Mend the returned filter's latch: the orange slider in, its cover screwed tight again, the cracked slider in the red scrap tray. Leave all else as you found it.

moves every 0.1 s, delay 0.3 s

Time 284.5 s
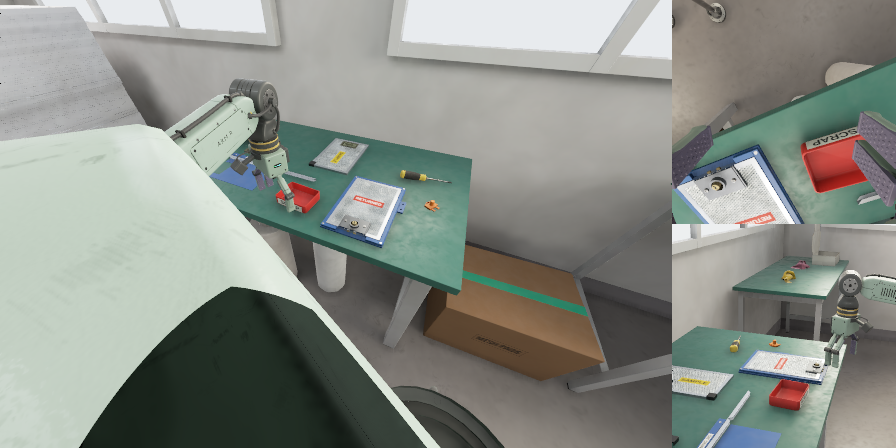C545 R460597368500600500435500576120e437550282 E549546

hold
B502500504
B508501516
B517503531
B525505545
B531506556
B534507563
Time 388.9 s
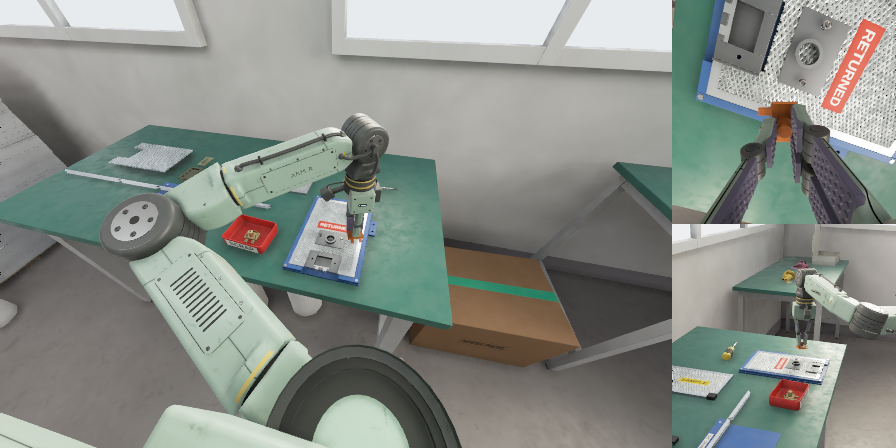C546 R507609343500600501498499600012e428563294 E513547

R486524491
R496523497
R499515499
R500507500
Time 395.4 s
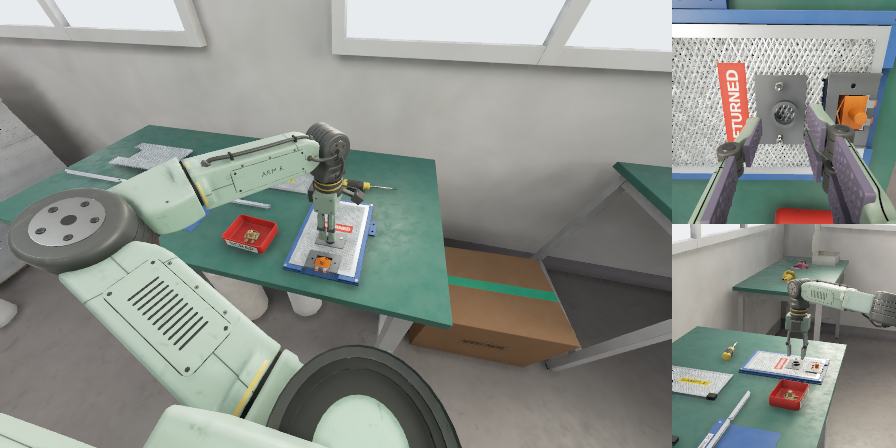C546 R495616353500600500476500403041e429552291 E513547

R500509500
hold
hold
R500500500500500500482
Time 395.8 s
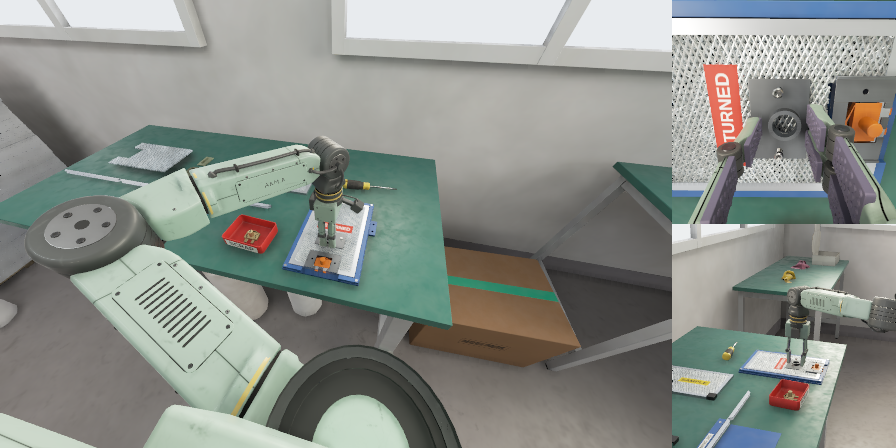C546 R495623353500600500476500403041e428555292 E513547

hold
hold
hold
hold
hold
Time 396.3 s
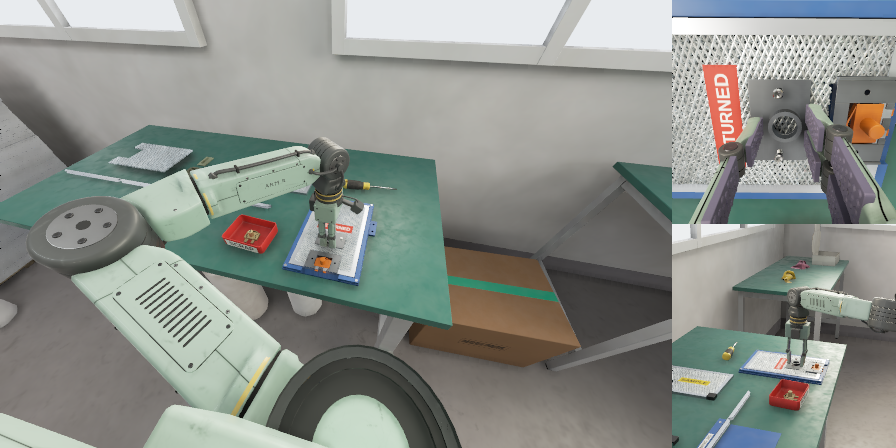C546 R495623353500600500476500403036e428556292 E513547

hold
R500500499500500500490
hold
R500500500
hold
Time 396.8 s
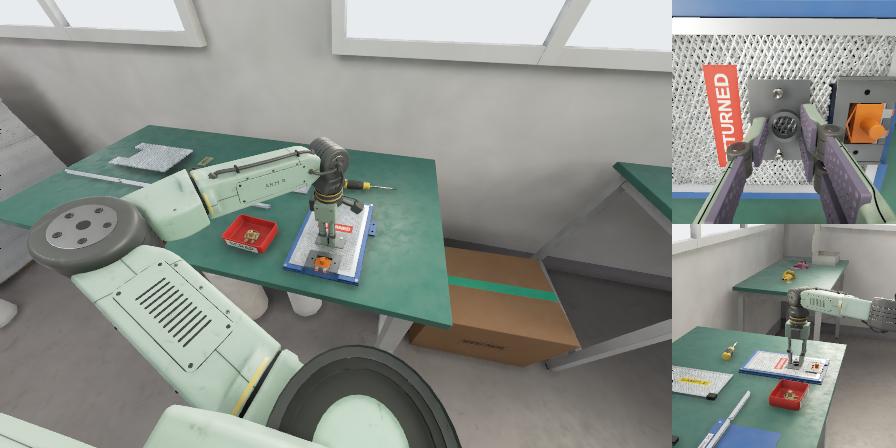C546 R495623353500600500476500403030e428556292 E513547

hold
hold
R500495500
R500489500
R499481497
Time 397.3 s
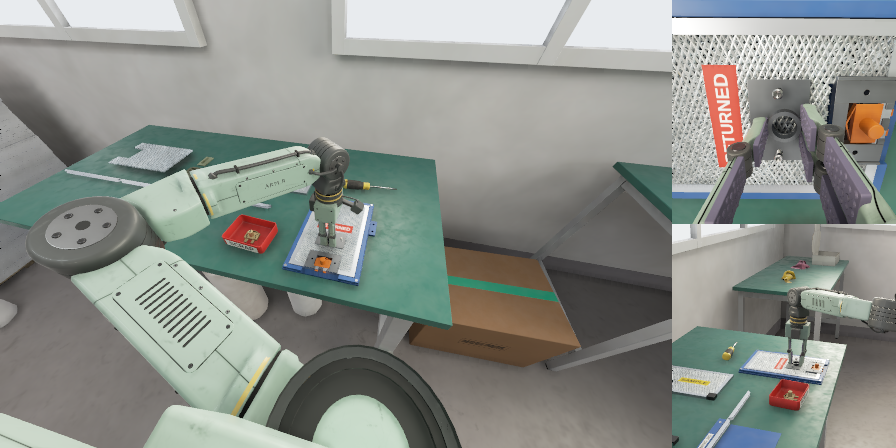C546 R495623353500600500476500403029e428556292 E513547

R498478491e499487491
R495485479e493489481
R492495469e488495474
R491500465e487499471
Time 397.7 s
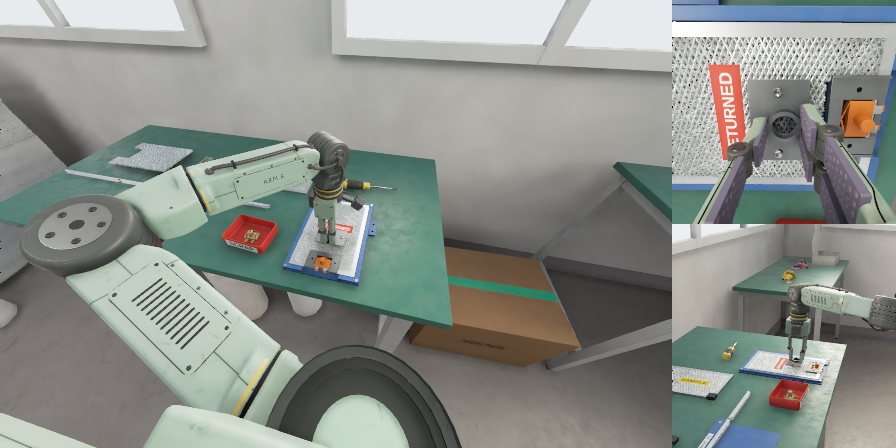C546 R495617351500600500476500403029e428552289 E513547

R491502466e488500472
R494506477499500500500
R497511489
R499512496
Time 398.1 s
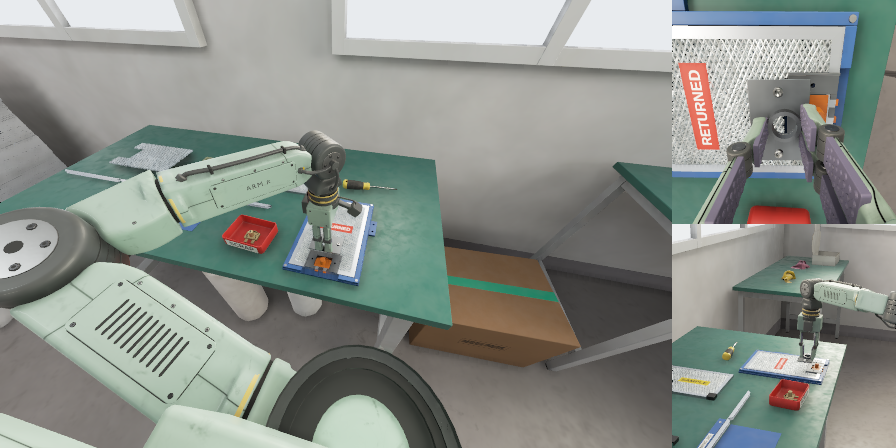C546 R492615338500600501476501403029e423551277 E513547

R500510499
hold
hold
R500500500
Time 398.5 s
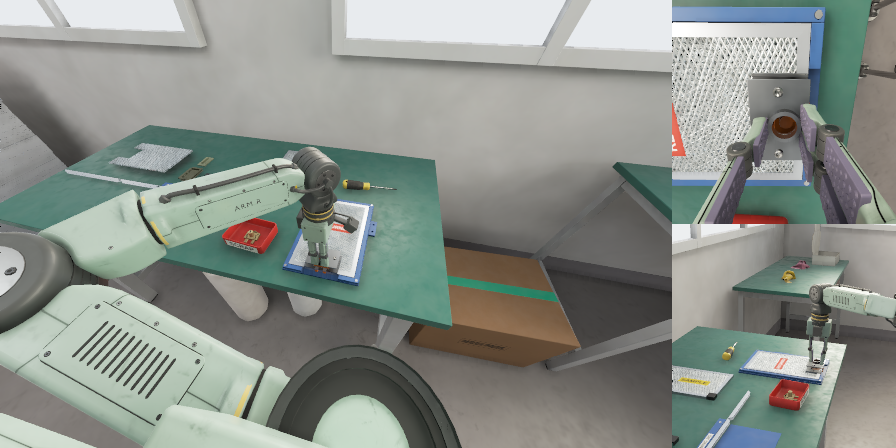C546 R490619333500600500476500403029e421553275 E513547

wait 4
R500500499
R500501499
hold
hold
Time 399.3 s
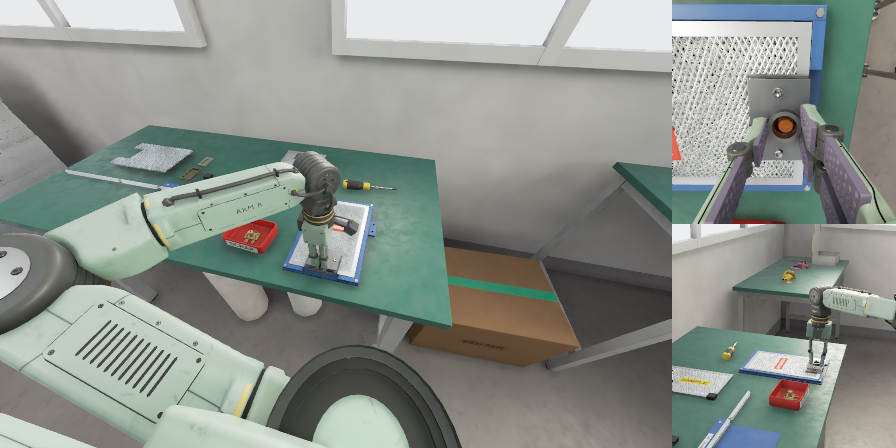C546 R490620333500600500476500403029e421553275 E513547

hold
R500501500
hold
R500502500
hold
R500501500
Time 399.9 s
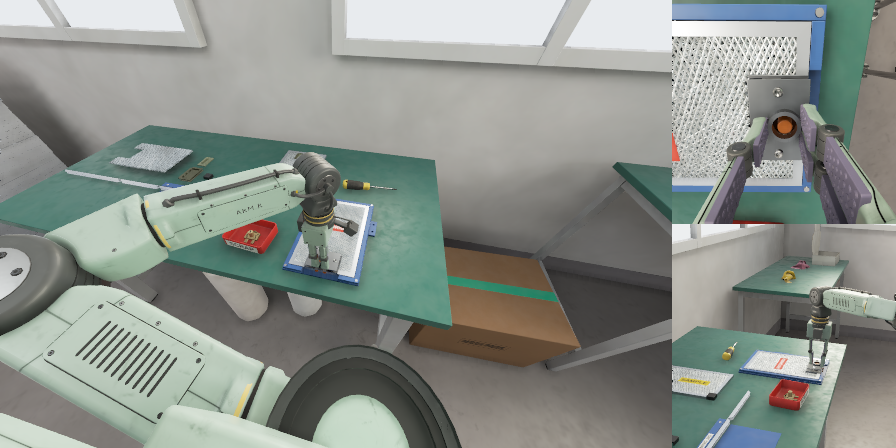C546 R490621333500600500476500403029e421554275 E513547

hold
hold
hold
R500500500500500499500
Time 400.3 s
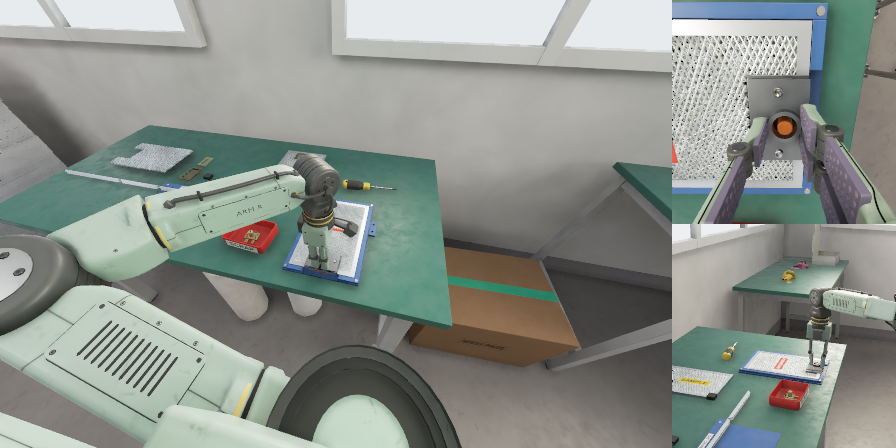C546 R490621333500600500476500403029e421554275 E513547

R500500500499500498500
R499501501499500497500
R499502501
R499501500500500499500
R499500500
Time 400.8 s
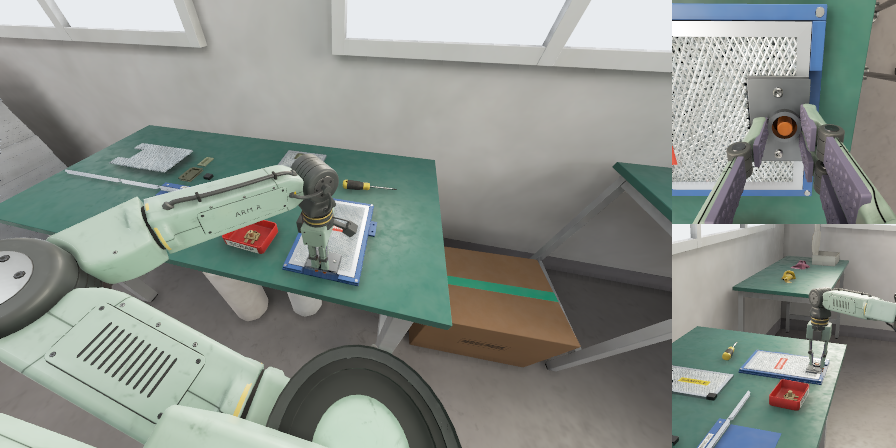C546 R490622333503600499476500403030e420556275 E513547

R499501500500500501500
R500501500501500503500
R501501500501500503500
R501501500500500502500
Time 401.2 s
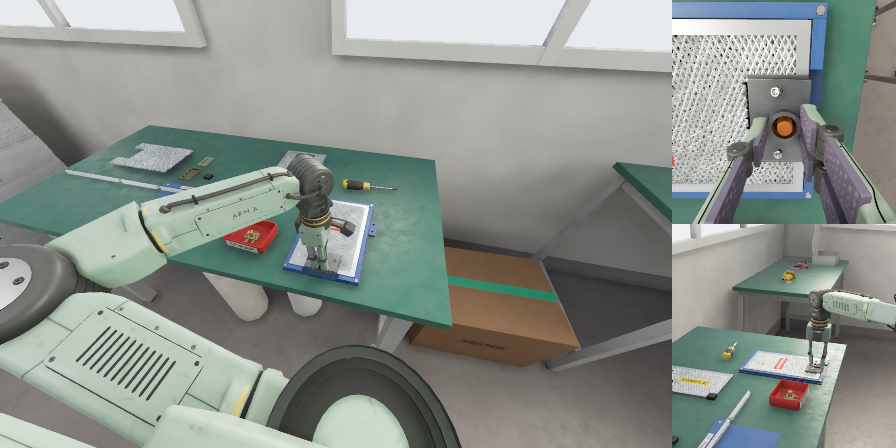C546 R490622333503600499476500403029e420556274 E513547

R500501500
hold
hold
R500501500500500500512
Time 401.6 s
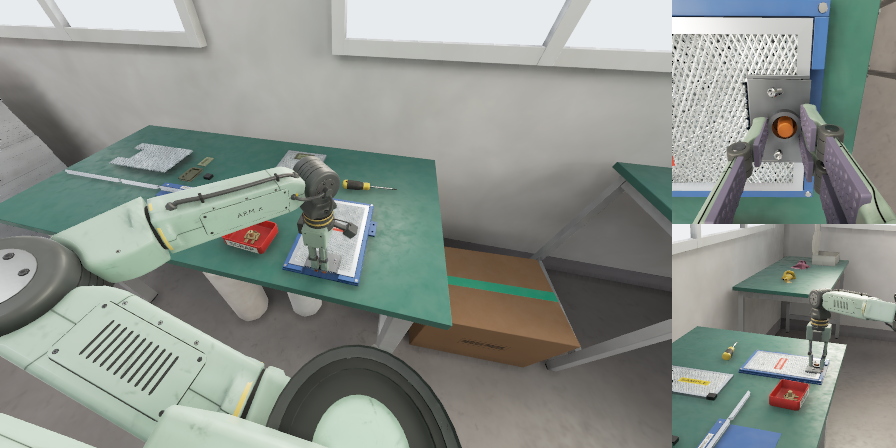C546 R490623333500600500476500403029e421555276 E513547

hold
hold
hold
hold
hold
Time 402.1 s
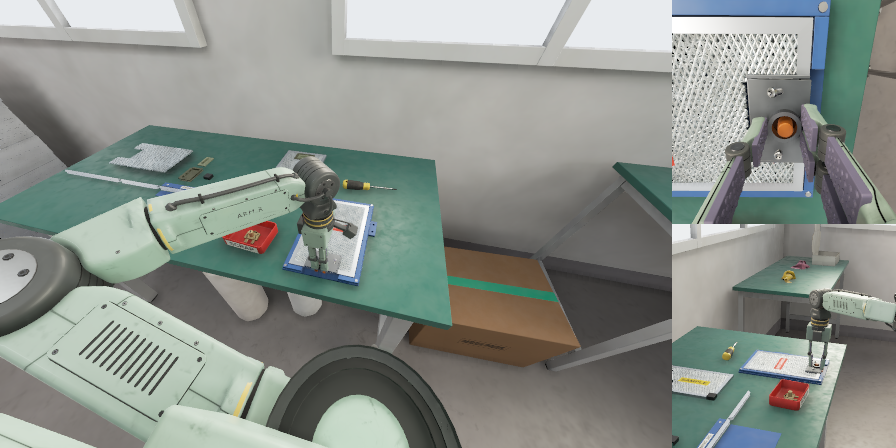C546 R490623333500600500476500403037e421555276 E513547

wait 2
R501488502
R502478505500503500505
R505478515500514500500e507491511
R507484525500527500500
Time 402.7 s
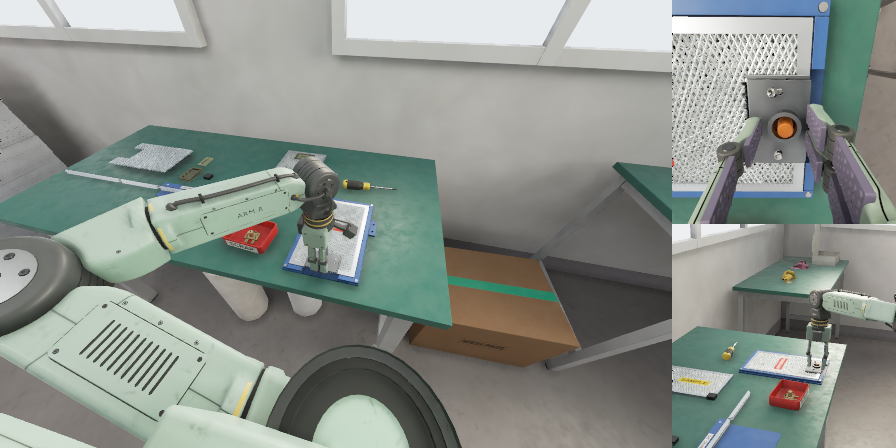C546 R490623333500600500476500403042e421555276 E513547

R510491533500535500500
R512496537500538500500
R512498539500540500500e517510536
R512498539501539500500e518507532
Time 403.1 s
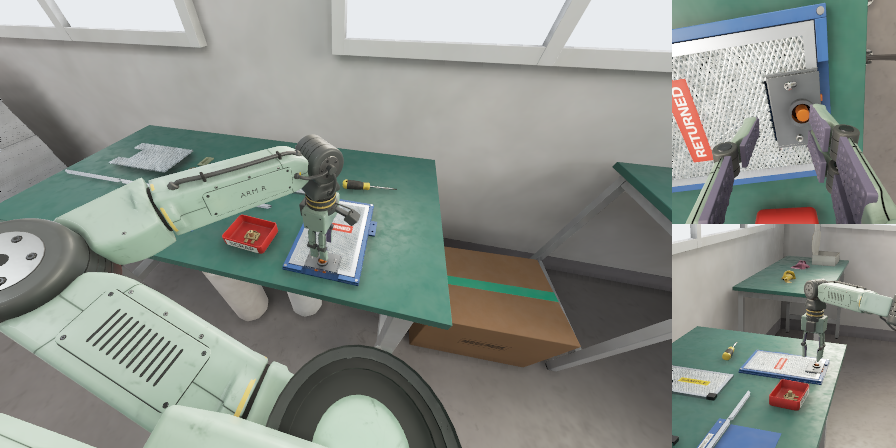C546 R493613341500600500450500414047e425554284 E513547

R512498539501538500500e519509531
R512499539501539500500e521508530
R512499539501539500500
R512497539501539500500
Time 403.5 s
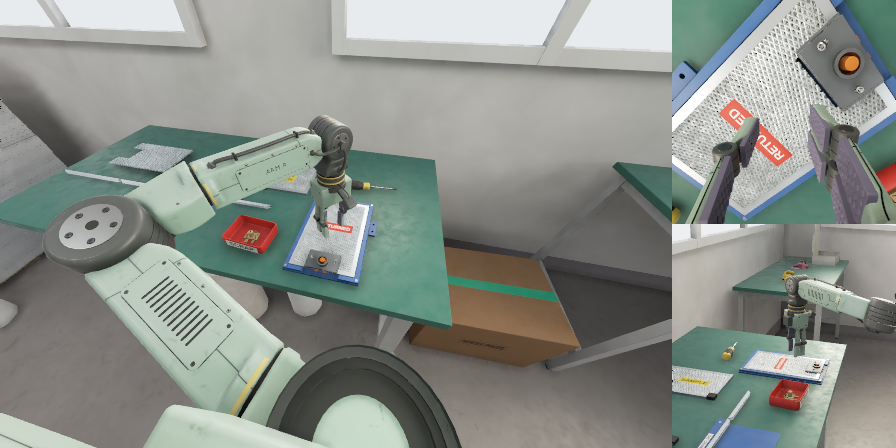C546 R498612359500600499410500457047e433558300 E513547

R512497540501540500500
R512498538501539500500e526503524
R512498538501539500500e528501523
R512498539502539500500e530503523
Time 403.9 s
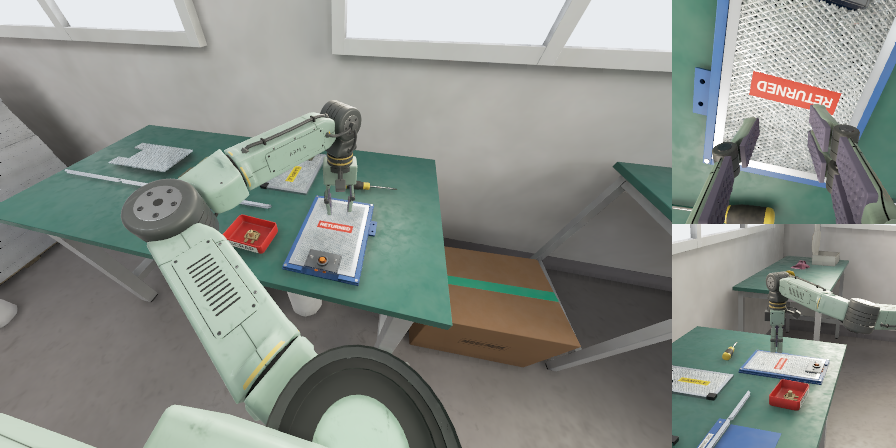C546 R503611374500600499400500508047e441561309 E513547

R512498540502539500500e533501522
R511498540501539500500e536501521
R511497540501539500500e540502521
R512499539502540500500e542500519
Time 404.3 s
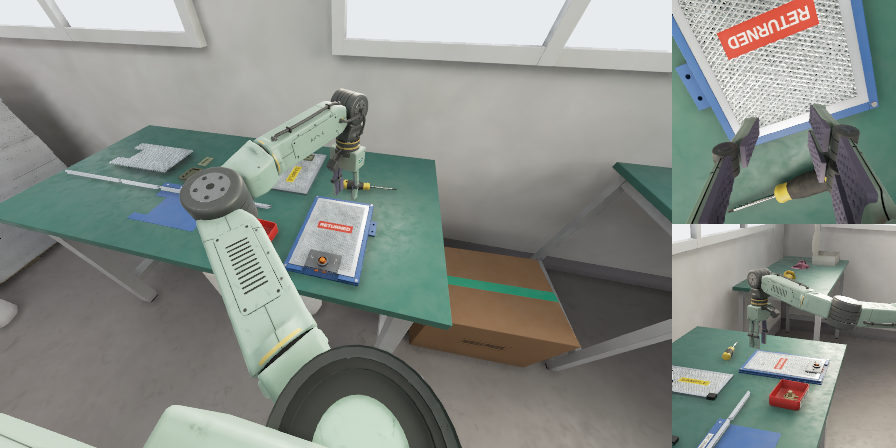C546 R509611393501600499427501568047e458563323 E513547

R511501536502539500500
R509503531502535501500
R506512522501522501500
R503517512
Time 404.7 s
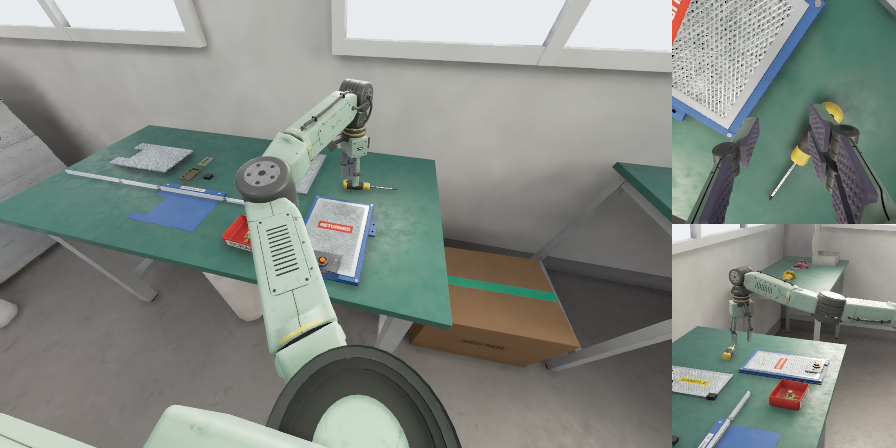C546 R514610410501600499478501598047e477564331 E513547

R500512505502501500500
R499504502
hold
hold
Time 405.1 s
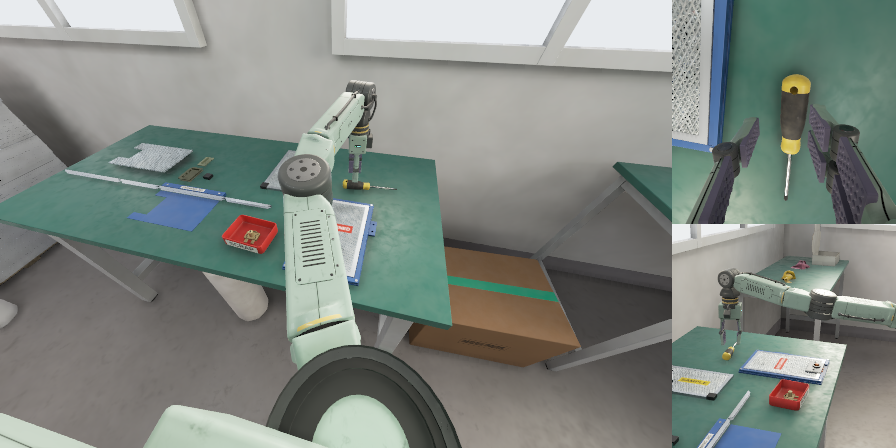C546 R517615417500600499504501600047e486567334 E513547

R502509503500502500500
R503517505500504500500
R504521505500503500500
R503519503500502500500
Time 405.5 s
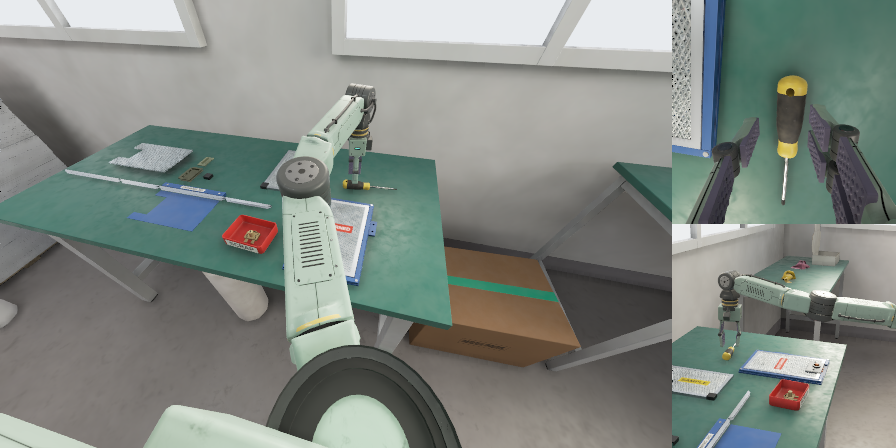C546 R517616418500600500505500600047e486567334 E513547

R501518501
R500515500
R500509500
hold
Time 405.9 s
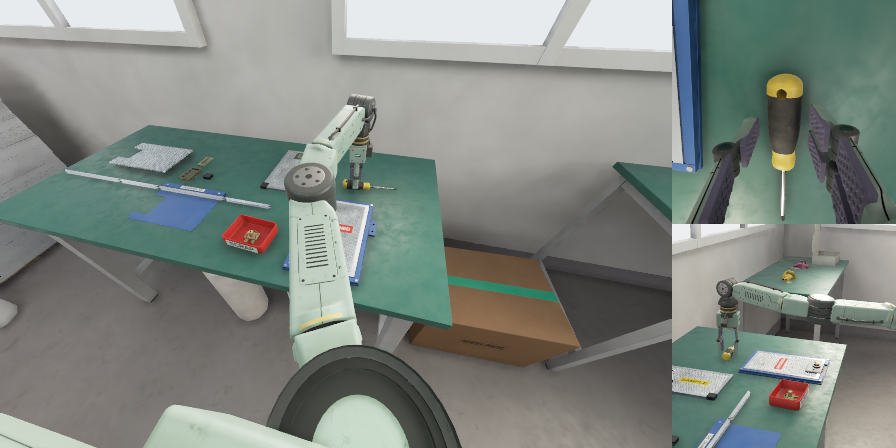C546 R518624420500600500509500600047e488572335 E513547

hold
R500499500500500500460
R500500500500500500460
R500500500500500500460
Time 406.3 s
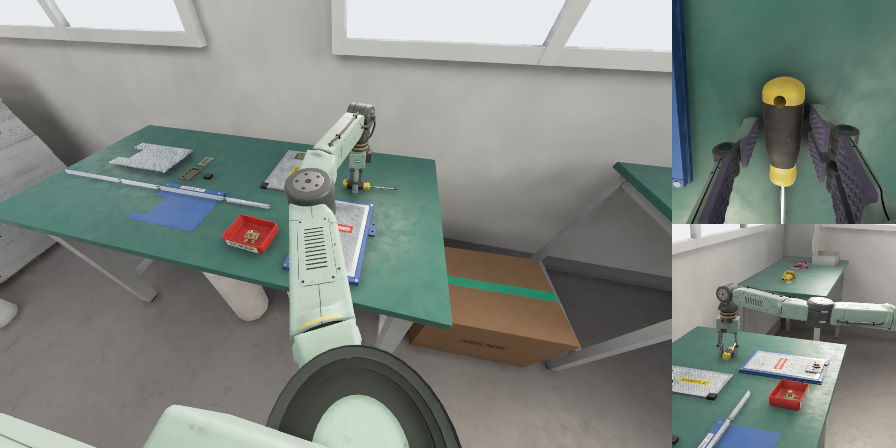C546 R518628420500600500509500600047e487573335 E513547

R500500500500500500460
R500500500500500500465
hold
hold
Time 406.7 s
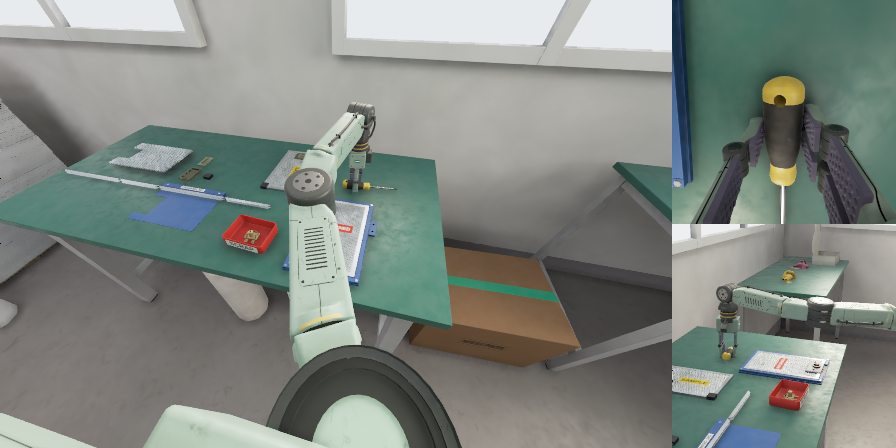C546 R518628420500600500509500600033e487573335 E513547

hold
R500486500e502490500
R500471500e506482501
R502457501501502500500e512477501
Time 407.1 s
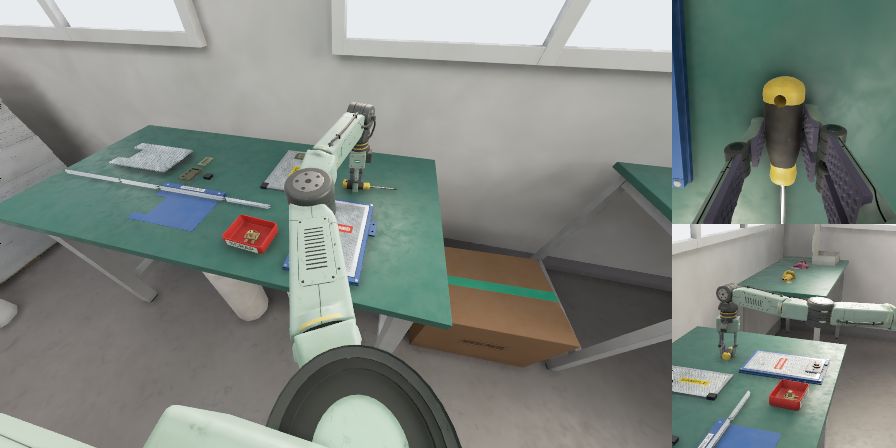C546 R518628420500600500509500600032e487573335 E513547

R504452503502505500500e514476499
R505463504507517500500e493481496
R505478505512529499500
R503489505515535500500
